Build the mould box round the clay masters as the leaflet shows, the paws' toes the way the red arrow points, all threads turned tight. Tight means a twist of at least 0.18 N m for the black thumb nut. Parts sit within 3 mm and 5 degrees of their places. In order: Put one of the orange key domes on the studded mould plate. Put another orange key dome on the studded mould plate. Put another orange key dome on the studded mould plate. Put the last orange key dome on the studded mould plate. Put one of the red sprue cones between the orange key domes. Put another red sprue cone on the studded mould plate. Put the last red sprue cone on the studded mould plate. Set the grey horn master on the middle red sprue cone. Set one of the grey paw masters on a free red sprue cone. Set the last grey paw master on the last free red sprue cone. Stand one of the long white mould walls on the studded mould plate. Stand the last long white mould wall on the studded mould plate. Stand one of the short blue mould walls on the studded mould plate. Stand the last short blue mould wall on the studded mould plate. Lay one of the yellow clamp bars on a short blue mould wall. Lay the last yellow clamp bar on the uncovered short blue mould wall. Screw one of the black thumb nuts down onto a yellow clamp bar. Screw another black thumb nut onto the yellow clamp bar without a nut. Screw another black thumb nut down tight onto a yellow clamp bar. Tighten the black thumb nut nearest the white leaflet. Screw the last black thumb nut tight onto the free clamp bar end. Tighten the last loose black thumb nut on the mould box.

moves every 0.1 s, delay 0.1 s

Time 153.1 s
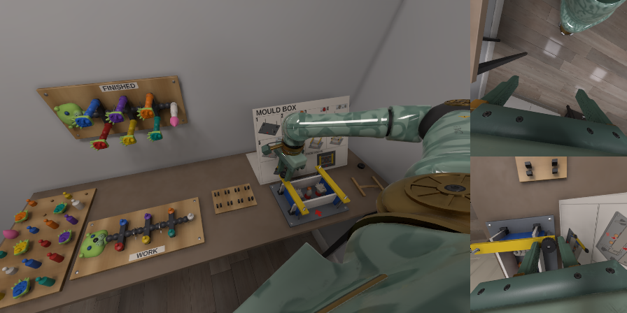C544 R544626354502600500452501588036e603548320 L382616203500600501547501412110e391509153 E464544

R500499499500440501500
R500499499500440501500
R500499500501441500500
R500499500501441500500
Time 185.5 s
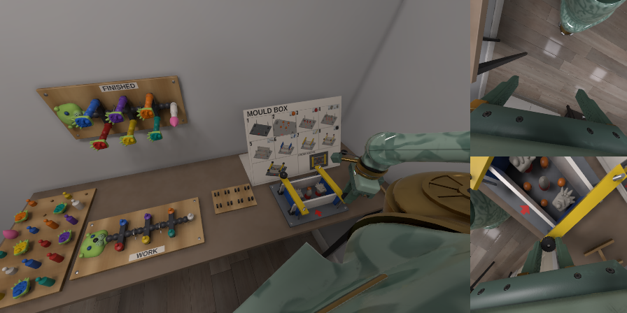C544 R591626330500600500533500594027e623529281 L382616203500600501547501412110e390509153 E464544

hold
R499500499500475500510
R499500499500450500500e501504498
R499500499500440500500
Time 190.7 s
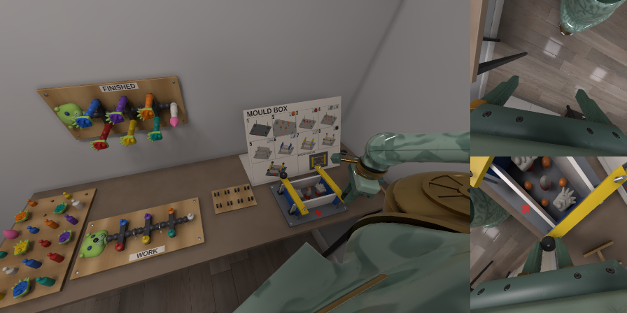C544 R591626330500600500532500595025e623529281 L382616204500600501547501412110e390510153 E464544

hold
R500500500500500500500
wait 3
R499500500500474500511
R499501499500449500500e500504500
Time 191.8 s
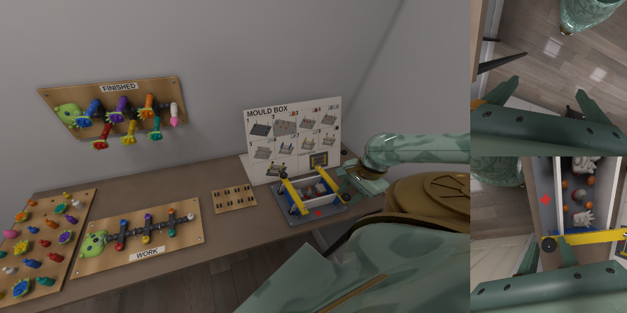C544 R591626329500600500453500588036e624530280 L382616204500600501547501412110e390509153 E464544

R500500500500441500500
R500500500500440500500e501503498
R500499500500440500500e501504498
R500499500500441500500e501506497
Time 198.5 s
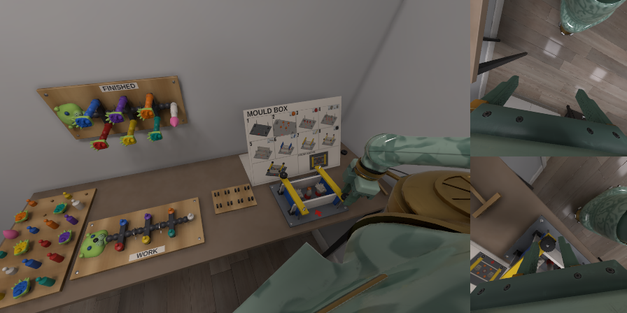C544 R591626329500600500492500400037e625533278 L382616203500600501547501412110e390509153 E464544

R500499500500440500500
R501499499501440499500e500505498
R500500500501441499500
R500500500500441500500e501506497
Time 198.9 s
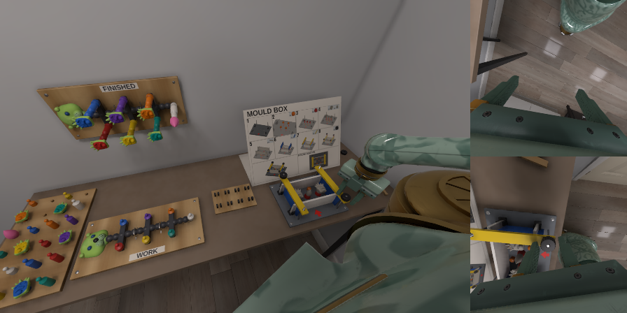C544 R591627329500600500565500424037e625535277 L382616204500600501547501412110e390510153 E464544

R500500500500440500500
R500499500500440500500e501505497
R500499500500449500463
R500500500500490500500
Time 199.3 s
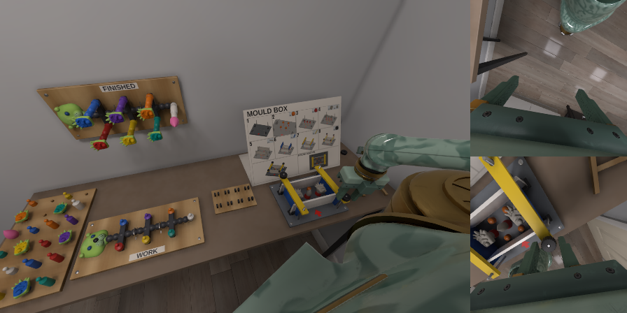C544 R591626329500600500599500513037e625537276 L382616204500600501547501412110e390510153 E464544

R500500500500535500500e500499500
R499500500500556500500
R499500500500560500500e499498503
R499500500500560501500
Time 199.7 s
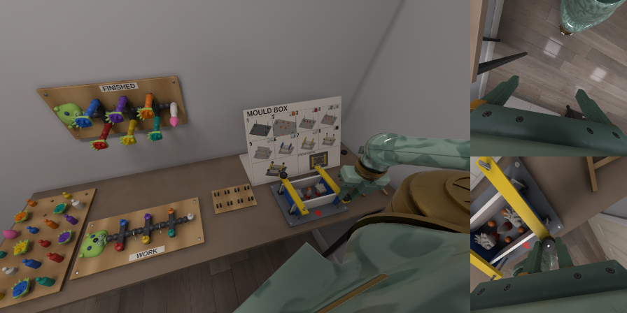C544 R591626329500600500594500466026e625536277 L382616204500600501547501412110e390509153 E464544

R500500499500560501500e499496502
R500500499500560501500
R500500499499560501500e499497502
R500500499499560501500
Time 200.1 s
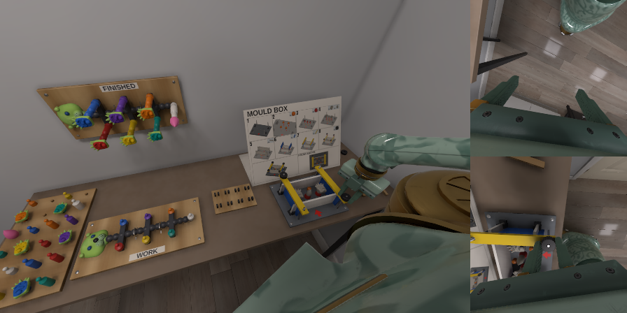C544 R591627330500600500531500405026e625534278 L382616204500600501547501412110e390510153 E464544

R500500499499559500500e499498503
R500500499499559500500
R500500499499560500500e499497503
R500501499499560500500
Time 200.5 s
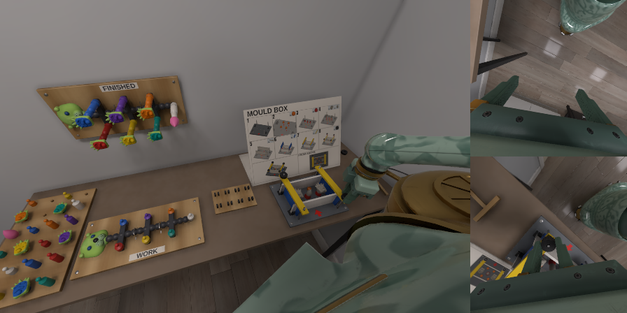C544 R591626330500600500455500411026e624532279 L382616204500600501547501412110e390509153 E464544

R500501498499560500500e499498503
R499501498499559501500
R499501498499559501500e499498503
R499501498499560501500
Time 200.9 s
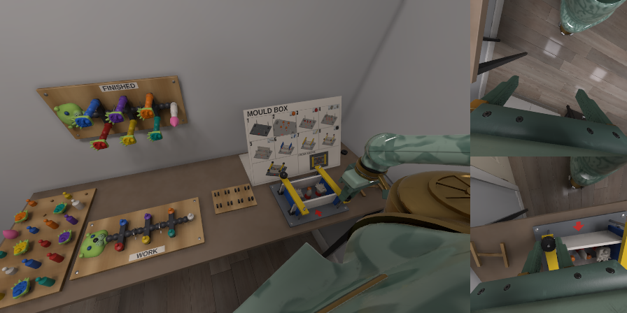C544 R591626330500600501402500479026e624531280 L382616203500600501547501412110e390509153 E464544

R499501498499560501500e499498503
R499501498499560501500
R499501498499559501500e499498503
R499501498499559501500
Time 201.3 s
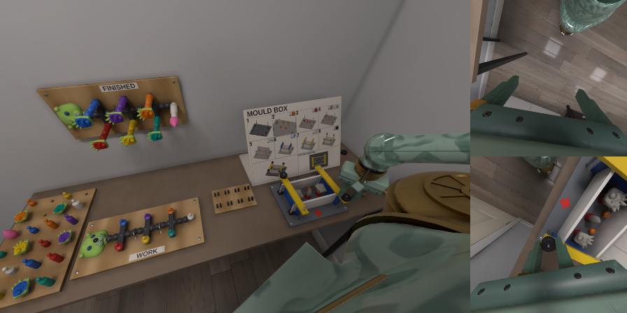C544 R591627330501600500430500572026e623529281 L382616204500600501547501412110e390509153 E464544

R498501498500560501500e499498502
R498501498500560501500
R498501498500556501500e499499502
R498501499500535501500
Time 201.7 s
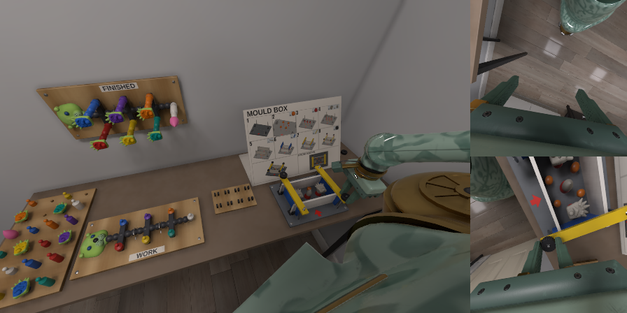C544 R591627330501600500512500599026e623528282 L382616203500600501547501412110e390509153 E464544

hold
hold
R498501499500500501500
R500500500500500500500
hold
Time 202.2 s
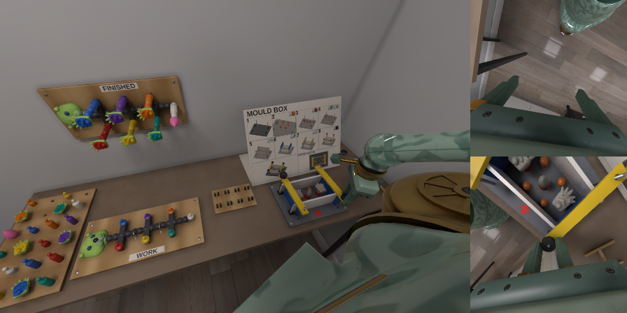C544 R591627330501600500532500595026e623528282 L382616204500600501547501412110e390509153 E464544

hold
hold
R500500500500500500510
hold
R500499500
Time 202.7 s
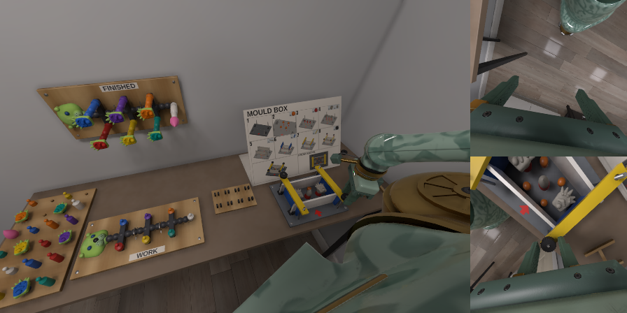C544 R591627330501600500532500595036e623528282 L382616204500600501547501412110e390509153 E464544

R499489500500498501500
R498476501500496501500
R494468511500489500500
R489465525499479500500e498500509
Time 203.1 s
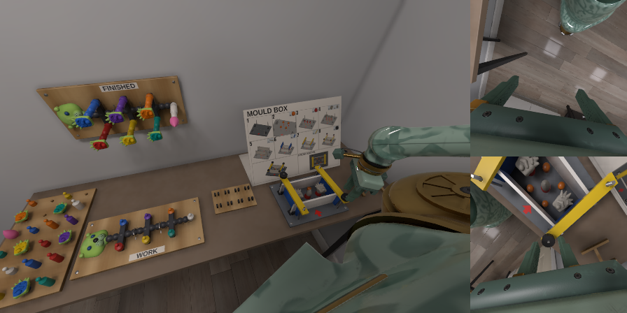C544 R590618332500600501525500597036e623525280 L382616204499600501547501412110e390509154 E464544

R485467536499471500500e497508519
R483471542500467500500e495512527
R482472544500465500500e492514533
R482472544500465500500e490515534
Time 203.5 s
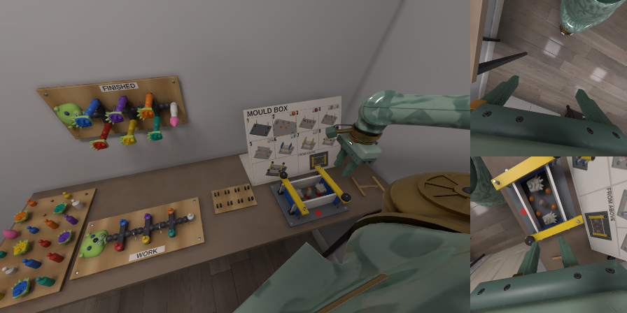C544 R584606346500600500484500599036e622527287 L382616203500600501547501412110e390509153 E464544

R481475544501466500500
R481479544501468500500
R484489538500475500500
R487499530500483500500
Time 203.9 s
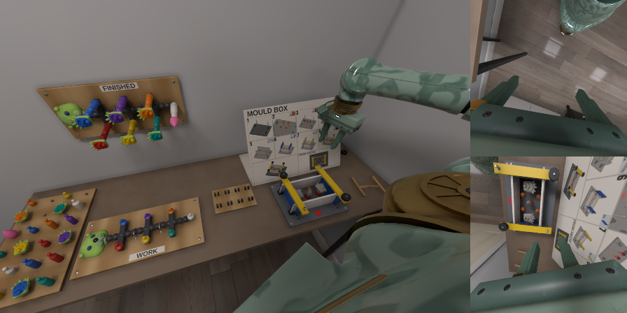C544 R576595367500600499436500577036e614536306 L382616203500600501547501412110e391509153 E464544

R492503518501491500500
hold
hold
hold
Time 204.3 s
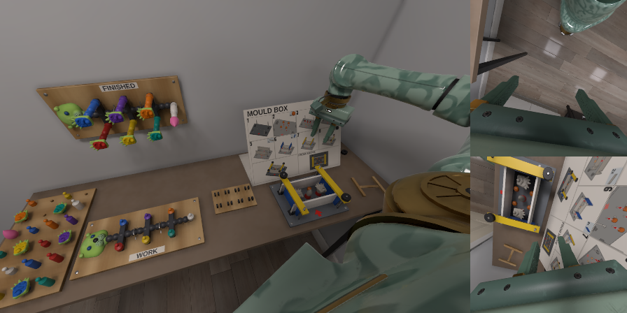C544 R574596372500600500430500572036e611538310 L382616203500600501547501412110e391509153 E464544

R500500500
B499498497
B497492485
B493484468
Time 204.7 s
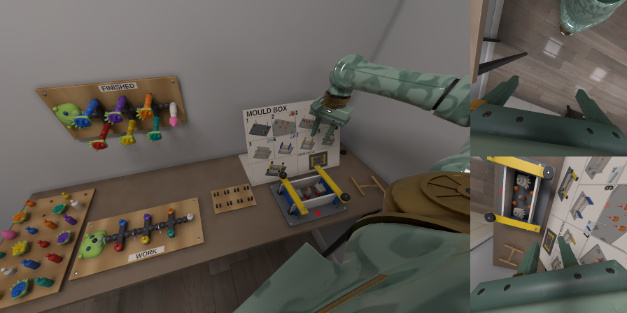C544 R574596372500600500430500572036e612538310 L382616204500600501547501412110e391509154 E464544

B489476452
B486470442
B486468439
B487470443
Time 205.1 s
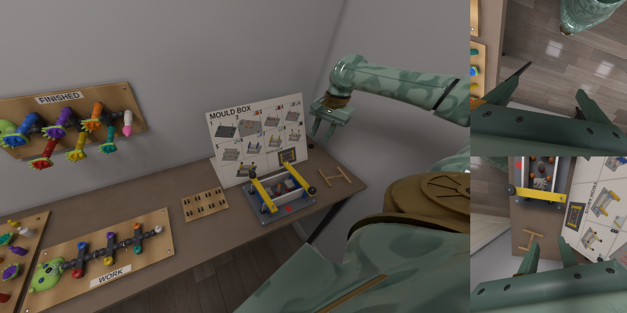C544 R573596371500600500430500572036e611538310 L382615203499600501547501412110e390509153 E464544

B489475453
B493484468
B497493486
hold
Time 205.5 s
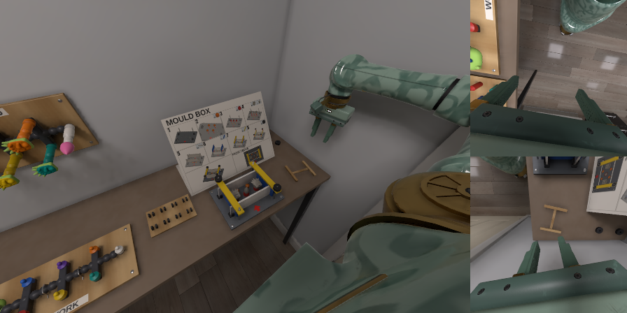C545 R573597371499600500430499572036e609538310 L381615203499600501547501412110e389509152 E464544

hold
hold
hold
hold
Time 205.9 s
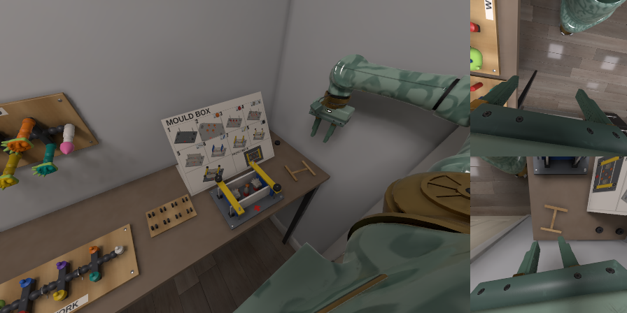C544 R574596372500600500430500572036e611538310 L382616203500600501547501412110e390509153 E464544

hold
hold
hold
hold
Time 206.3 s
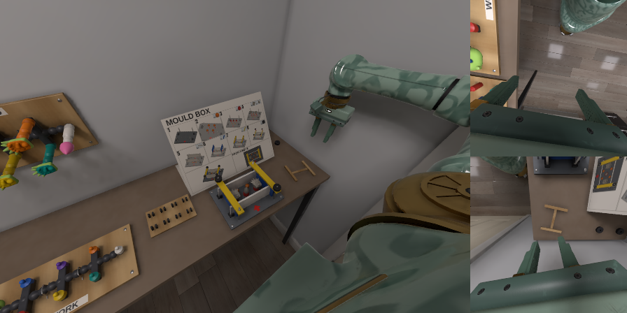C544 R574596372500600500430500572036e611538310 L382616203500600501547501412110e391509153 E464544

R500502500 L500502500
R500508500e499503501 L500508500e498499510
R500516500e499507501 L500516499e497501517
R500523500e498509501 L500522500e496507518
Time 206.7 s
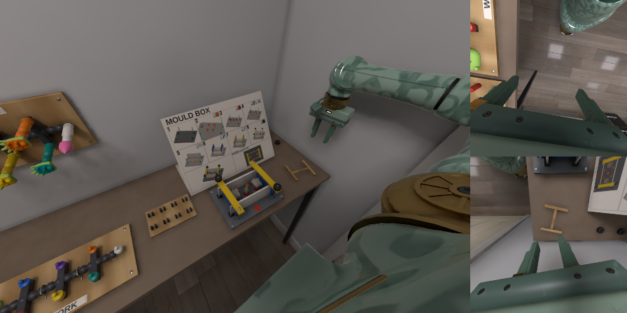C544 R574597371500600500430500572036e612536310 L382616203500600501547501412110e390507156 E464544

R500525500500500500500e497509502 L500525500e494512517
R500523500e497508502 L500522499e495512515
R500517500500500500500e497506501 L500517500500500500500e498510512
R501517499e497505501 L500517500e499511512
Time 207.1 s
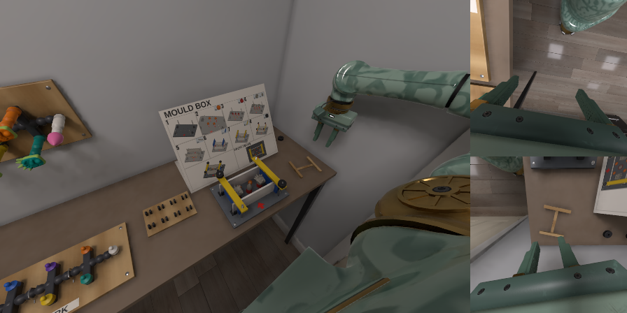C544 R576599369500600500430500572036e613532308 L384618200500600501547501412110e390503159 E464544

R501519499e496504501 L500519500e498512513
R500519500e495502501 L500519499e498511513
R500518500e493498502 L501518499e498511514
R501514499e491493501 L501514499e501507514
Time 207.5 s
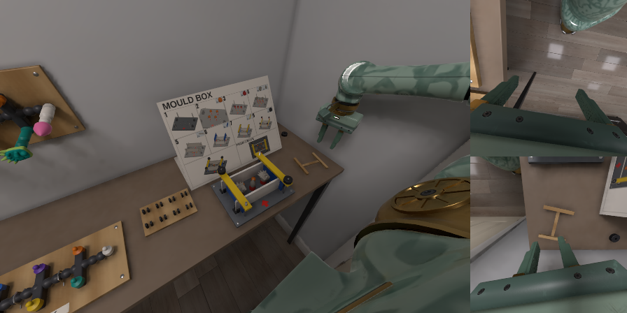C544 R578598365500600500430500572036e613524305 L386617197499600501547501412110e392499161 E464544

Re491488499 L500507500e504501513
R500500500501500501500 Le503498508
hold
hold
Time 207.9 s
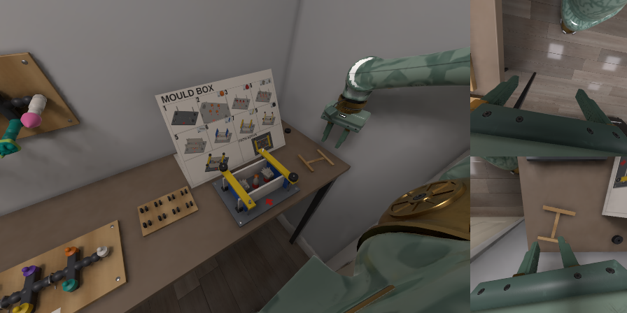C545 R580595363500600500430499572036e612515303 L388614195499600501547501412110e394495164 E464544

hold
hold
E512499
E537498
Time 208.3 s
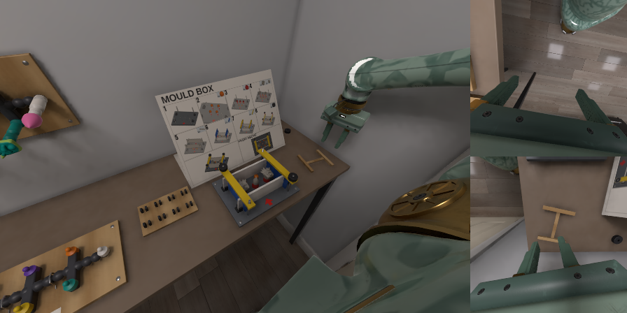C544 R581595362499600500431499572036e612516302 L387615196499600501546501411110e393495165 E465544

E565496
R500500499 E580496
E572496
hold
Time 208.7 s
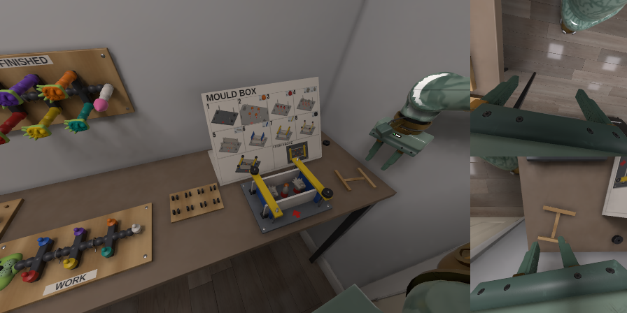C544 R611596337500600500451499587036e627516271 L383615225500600501522501403110e380495193 E479543

hold
hold
hold
hold
